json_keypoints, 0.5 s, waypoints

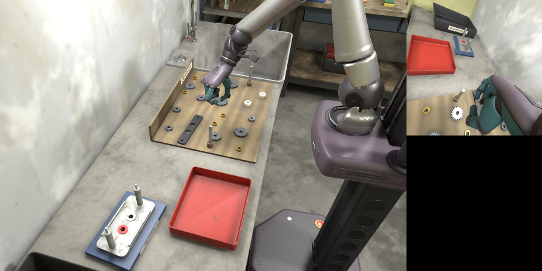R 468 -69 1031, -11 9 -99, 71 70 -2, 5, tips 17 31 104, 19 60 105, 6 43 72, -10 40 64, -21 39 58. Base. Camera 357 810 1697, 13 -72 -68, -98 -20 1
{"arm": {"points": [481.7, -79.8, 1149.5, 459.0, -77.6, 1031.0, 477.0, -59.9, 1030.6], "thumb": [17.4, 31.4, 104.0], "index": [18.6, 59.7, 104.6], "middle": [6.2, 43.4, 72.4], "ring": [-10.1, 39.9, 64.1], "little": [-21.3, 39.2, 58.3]}, "base": [0.0, 0.0, 0.000]}

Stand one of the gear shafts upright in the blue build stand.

{"arm": {"points": [504.5, -24.1, 1095.9, 477.4, -25.6, 977.8, 497.9, 1.8, 977.7], "thumb": [16.9, 26.0, 106.3], "index": [16.6, 67.3, 107.4], "middle": [6.0, 44.0, 74.5], "ring": [-10.3, 40.1, 65.7], "little": [-21.1, 39.5, 59.7]}, "base": [-0.2, 0.0, 0.000]}
